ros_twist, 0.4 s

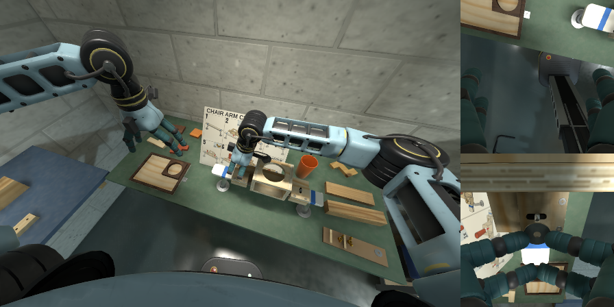R 449 18 200, 3 16 -99, -98 21 0, 12, tips 19 -14 109, 19 14 109, -19 6 108, -19 -7 108. L 388 240 372, 0 0 -100, 0 -100 0, 112, tips 19 66 131, 19 -66 131, -19 -66 131, -19 66 131. Base. Camera 129 10 694, 62 7 -79, 11 -99 0

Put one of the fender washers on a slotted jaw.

right_twist: {linear: {x: 0.000, y: -0.001, z: -0.024}, angular: {x: 0.00, y: 0.00, z: 0.00}}
right_gripper: {position: 0.000}
right_thumb: {thumb_x: 0.000, thumb_y: 0.000, thumb_z: 0.000}
right_index: {index_x: 0.000, index_y: 0.000, index_z: 0.000}
right_middle: {middle_x: 0.000, middle_y: 0.000, middle_z: 0.000}
right_ring: {ring_x: 0.000, ring_y: 0.000, ring_z: 0.000}
left_twist: {linear: {x: 0.000, y: 0.000, z: 0.000}, angular: {x: 0.00, y: 0.00, z: 0.00}}
left_gripper: {position: 0.112}
left_thumb: {thumb_x: 0.000, thumb_y: 0.000, thumb_z: 0.000}
left_index: {index_x: 0.000, index_y: 0.000, index_z: 0.000}
left_middle: {middle_x: 0.000, middle_y: 0.000, middle_z: 0.000}
left_ring: {ring_x: 0.000, ring_y: 0.000, ring_z: 0.000}
cmd_vel: {linear: {x: 0.000, y: 0.000}, angular: {z: 0.000}}
